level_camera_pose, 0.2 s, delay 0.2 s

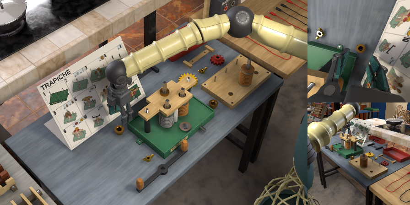R -132 1307 1082, -1 100 -1, -70 0 71, 61. Base. Camera 1407, 0 75 66, 100 0 0
R467827521499600499430500571061 B500500500

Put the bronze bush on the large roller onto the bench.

R480809527499600499430500571061
